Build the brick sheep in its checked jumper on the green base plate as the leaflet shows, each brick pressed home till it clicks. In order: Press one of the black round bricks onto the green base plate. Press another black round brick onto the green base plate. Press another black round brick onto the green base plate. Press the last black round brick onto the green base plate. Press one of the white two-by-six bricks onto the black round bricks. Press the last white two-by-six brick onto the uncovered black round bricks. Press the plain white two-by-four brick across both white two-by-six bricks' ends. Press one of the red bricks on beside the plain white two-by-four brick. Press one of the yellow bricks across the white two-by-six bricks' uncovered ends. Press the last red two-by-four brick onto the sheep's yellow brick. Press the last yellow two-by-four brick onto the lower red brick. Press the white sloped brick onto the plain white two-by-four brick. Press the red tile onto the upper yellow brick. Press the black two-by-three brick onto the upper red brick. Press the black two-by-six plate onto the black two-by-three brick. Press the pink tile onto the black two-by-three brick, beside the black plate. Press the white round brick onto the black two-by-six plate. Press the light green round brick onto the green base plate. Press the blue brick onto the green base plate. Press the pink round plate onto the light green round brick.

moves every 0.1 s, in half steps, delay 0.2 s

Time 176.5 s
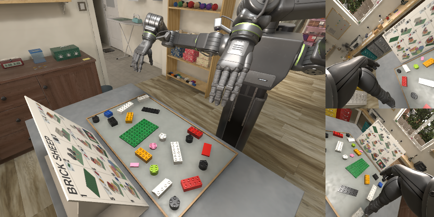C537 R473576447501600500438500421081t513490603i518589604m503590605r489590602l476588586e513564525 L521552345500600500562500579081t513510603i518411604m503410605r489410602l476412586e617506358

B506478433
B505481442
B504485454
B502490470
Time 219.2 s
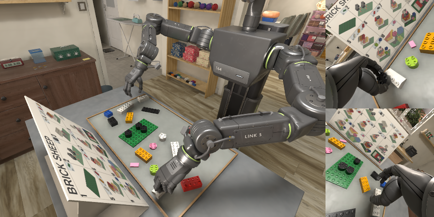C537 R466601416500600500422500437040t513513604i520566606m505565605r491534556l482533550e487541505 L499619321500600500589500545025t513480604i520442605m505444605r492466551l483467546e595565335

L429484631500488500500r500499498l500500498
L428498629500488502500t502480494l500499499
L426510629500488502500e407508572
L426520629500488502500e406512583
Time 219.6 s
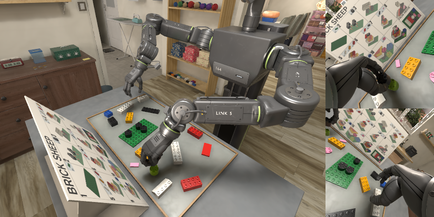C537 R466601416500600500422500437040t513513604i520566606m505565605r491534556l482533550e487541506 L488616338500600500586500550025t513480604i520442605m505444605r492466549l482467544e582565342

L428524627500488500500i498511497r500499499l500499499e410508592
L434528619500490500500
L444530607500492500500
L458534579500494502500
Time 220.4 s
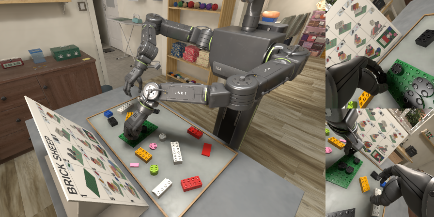C537 R466601416500600500422500437040t513513604i520566606m505565605r491534556l482533550e487541505 L469624370500600501581499559025t513480604i520442605m504444605r492464547l482465543e562569365

hold
hold
hold
hold
L505498497
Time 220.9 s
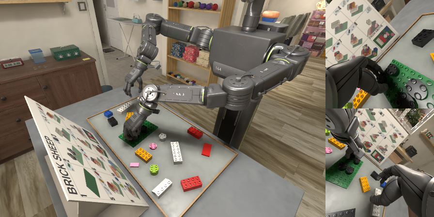C537 R466601416500600500422500437040t513513604i520566606m505565605r491534556l482533550e487541505 L469626371500600500581500559025t513480604i520442605m504444605r492464547l482465543e561570366

hold
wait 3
L502498502500494500500
L500500502500490500500
hold
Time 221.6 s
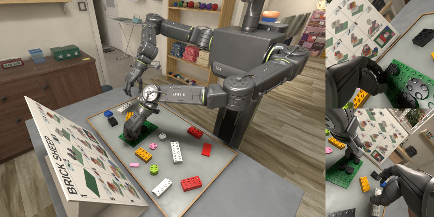C537 R466601416500600500422500437040t513513604i520566606m505565605r491534556l482533550e487541505 L469626370500600500581500559025t513480604i520442605m504444605r492464547l482465543e561570365

L500502502
L502504502
L504504501
L504506499
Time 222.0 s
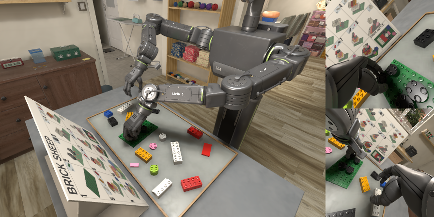C537 R466601416500600500422500437040t513513604i520566606m505565605r491534556l482533550e487541505 L468626371500600501578500562025t513480604i520442605m504444605r492464547l482465543e561570367

L504508499t501480494m501509497r500499499
L504510499
L502514502
L502516502
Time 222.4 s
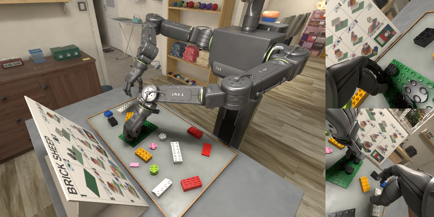C537 R466601416500600500422500437040t513513604i520566606m505565605r491534556l482533550e487541505 L468627371500600500578500562025t512480604i520442605m505444605r492464547l482465543e561571367

L502518502
hold
hold
hold
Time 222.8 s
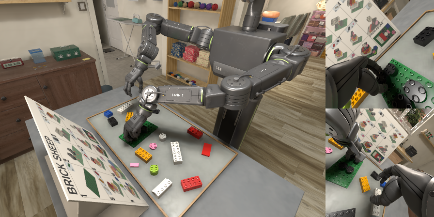C537 R466601416500600500422500437040t513513604i520566606m505565605r491534556l482533550e487541505 L468628371500600500578500562025t512480604i520442605m506444605r492464547l482465543e560572368

L504504499500500500500t501490498i500505499m500505499
L504496499t500501500i500501500m500501500
Li500499500m500499500
Lt500501500i499498500m500498500
Lt500501500i500497500m500497500
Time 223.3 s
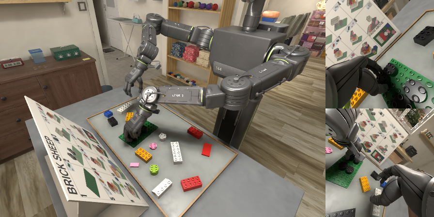C537 R466602416500600500422500437040t513513604i520566606m505565605r491534556l482533550e487541505 L468628371500600500578500562028t512482604i520441605m506443605r492464547l482465543e561572367

L506494501t500502500i500497500m500497500
L510478498t500505500i500495500m500493500r500501503l500501503
L517462494500504500500t500502500i500498500m500496500
L547456481500514500500t500505500i500495500m500494500r500502506l500501505e540470434
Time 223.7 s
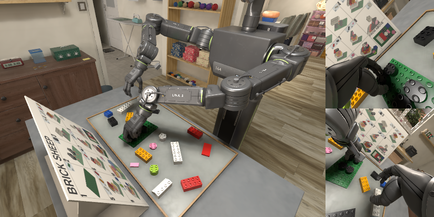C537 R466601416500600500422500437040t513513604i520566606m505565605r491534556l482533550e487541505 L469627371500600500578500562034t512484604i520437605m506439605r492464547l482465543e561571367

L578458466500528500500r500500503
L612470452500542500500t501503500r500500503
L633478446500550500500r500500502l500500501
L643484443500552498500l500500501
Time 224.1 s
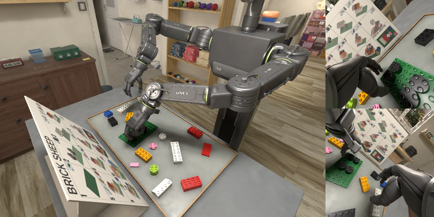C537 R466601416500600500422500437040t513513604i520566606m505565605r491534556l482533550e487541505 L475622368499600500583501556043t512489604i520433605m506433605r492465552l482466548e570567354

L645488443502554498500r500500502e644486400
L639490444502552498500r500501502l501501502e645482416
L628494449502548498500
L601506459502538500500
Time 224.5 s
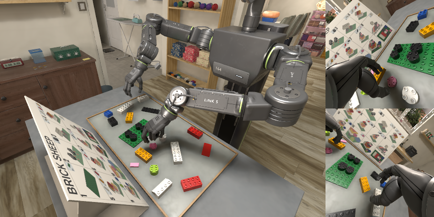C537 R466601416500600500422500437040t513513604i520566606m505565605r491534556l482533550e487541506 L496620359499600499595501531044t513489604i520433605m506433605r492465554l482466549e592565337

L573518471500528500500
L544520484
hold
hold
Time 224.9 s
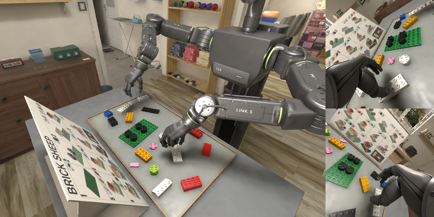C537 R466601416500600500422500437040t513513604i520566606m505565605r491534556l482533550e487541506 L511621353499600500599501511044t513489604i520433605m506433605r492466556l482467550e606565331

hold
hold
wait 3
L500500502
hold
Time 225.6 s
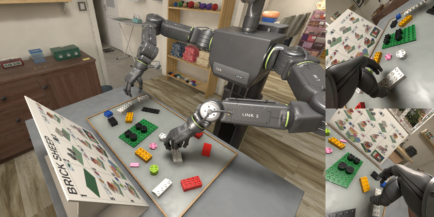C537 R466601416500600500422500437040t513513604i520566606m505565605r491534556l482533550e487541506 L513622352499600500600501509044t513489604i520433605m506433605r492466556l482467550e607565331

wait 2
L502506502
L502514502
L502524502
L502528502
L502532502
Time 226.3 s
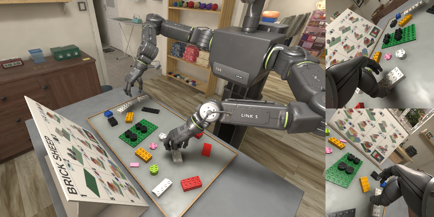C537 R466601416500600500422500437040t513513604i520566606m505565605r491534556l482533550e487541506 L513624352499600499600501509044t513489604i520433605m506433605r492466556l482467550e607566331

L502530500t500497500i500503500m500503500
L502524500t500495500i500505500m500505500
L502518502t500495500m500505500
L502510502t500495500i500505500m500505500
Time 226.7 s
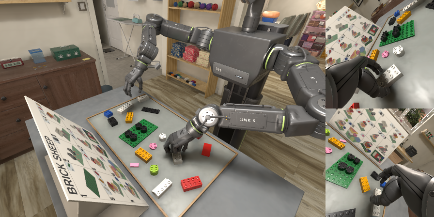C537 R466601416500600500422500437040t513513604i520566606m505565605r491534556l482533550e487541506 L513629352500600500600500509039t513487604i520435605m506435605r492466556l482467550e607569332

Lt500496500i500505500m500505500
Lt500496500m500505500
Lt500496500i500505500m500505500
Lt500498500i500501500m500501500
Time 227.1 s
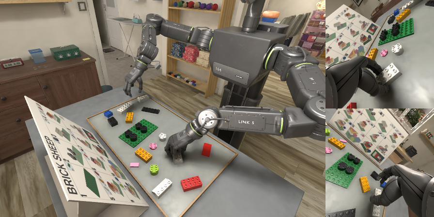C537 R466601416500600500422500437040t513513604i520566606m505565605r491534556l482533550e487541506 L513630353499600500600501509029t513483605i520441605m506442606r492466556l482467550e606569332

L502498500t500491498i500503499m499504498r500500498l500500498
L498484502t501484496i499506498m499506497
L495464505500502498500t501483496i499507498m500507497r500500497l501500498
L481446515500514500500i499508498m500509497l501500498
L464438524500528500500t501484496r500500498e461464509
L445446537500540500500r500500498l500500498
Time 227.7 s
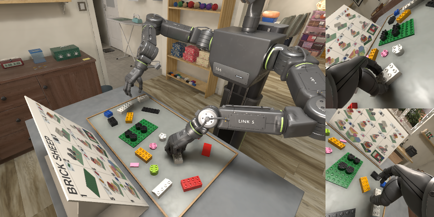C537 R466601416500600500422500437040t513513604i520566606m505565605r491534556l482533550e487541506 L512626353500600500600500508027t513481604i520441605m505442605r492466553l483467548e606568332

L430458546500546500500r500500498l500500498
L423474550500550500500
L420484553500550500500r500500498l500500498
L418490553500550502500
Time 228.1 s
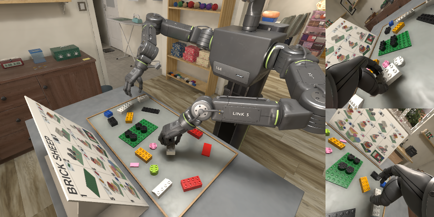C537 R466601416500600500422500437040t513513604i520566606m505565605r491534556l482533550e487541505 L502619359500600499599500485027t513481604i520442605m505442605r492467551l483467546e596564335

L418494555500550502500
L418494555500550502500r499499498l500499499
L418496555500548502500
L420500553500546502500
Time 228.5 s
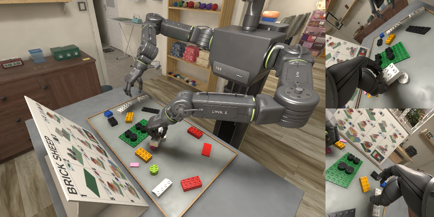C537 R466601416500600500422500437040t513513604i520566606m505565605r491534556l482533550e487541505 L490618366500600500593499463027t513481604i520442605m505442605r492467549l482467544e582566343

L424506552500540502500
L440516544500528502500
L458522532
L478520519
